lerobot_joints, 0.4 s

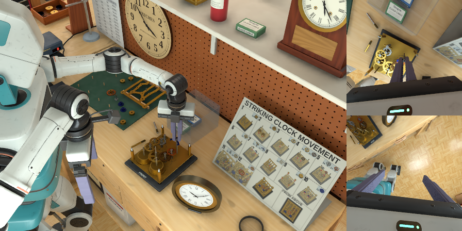R joints 158 55 -114 110 -43 109 -125, 301 -265 412, 0 0 -100, 0 -100 0, 128. L joints 84 17 -77 68 -100 98 -55, 560 99 130, 0 0 -100, 97 -24 0, 8. Torso joints 357. Base. Camera 465 -866 1199, 6 71 -70, 100 -10 -1
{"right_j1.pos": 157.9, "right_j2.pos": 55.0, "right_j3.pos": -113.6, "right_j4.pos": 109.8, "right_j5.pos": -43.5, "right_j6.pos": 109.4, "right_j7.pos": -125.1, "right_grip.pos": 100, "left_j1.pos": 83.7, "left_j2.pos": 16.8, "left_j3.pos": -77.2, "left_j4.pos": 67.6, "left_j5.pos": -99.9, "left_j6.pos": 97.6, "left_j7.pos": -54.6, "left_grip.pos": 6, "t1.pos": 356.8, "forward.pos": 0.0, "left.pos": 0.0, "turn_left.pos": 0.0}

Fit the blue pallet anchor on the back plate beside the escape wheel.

{"right_j1.pos": 157.9, "right_j2.pos": 55.0, "right_j3.pos": -113.6, "right_j4.pos": 109.8, "right_j5.pos": -43.5, "right_j6.pos": 109.4, "right_j7.pos": -125.1, "right_grip.pos": 100, "left_j1.pos": 82.7, "left_j2.pos": 16.8, "left_j3.pos": -77.7, "left_j4.pos": 67.3, "left_j5.pos": -100.4, "left_j6.pos": 96.6, "left_j7.pos": -54.8, "left_grip.pos": 0, "t1.pos": 356.8, "forward.pos": -0.1, "left.pos": 0.0, "turn_left.pos": 0.0}
